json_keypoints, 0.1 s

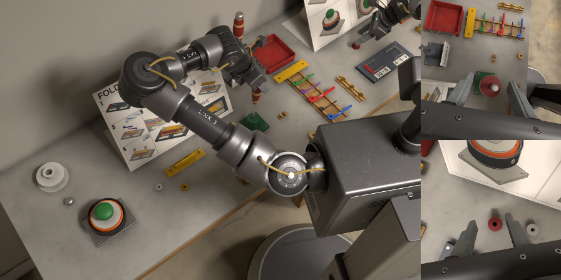R 744 -283 57, 25 44 -87, 87 -50 -1, 49. L 459 205 256, 17 -47 -87, -94 -35 0, 59. Camera -362 518 1359, 50 -10 -86, -19 -98 0
{"right": {"points": [714.4, -335.3, 160.8, 714.0, -265.6, 57.1, 773.8, -300.2, 56.6]}, "left": {"points": [438.3, 261.1, 360.1, 422.1, 191.2, 256.1, 496.3, 219.1, 256.0]}}

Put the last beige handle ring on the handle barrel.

{"right": {"points": [714.2, -335.5, 160.9, 713.8, -265.8, 57.2, 773.6, -300.4, 56.8]}, "left": {"points": [444.9, 233.5, 387.1, 428.8, 163.6, 283.0, 503.0, 191.5, 283.0]}}
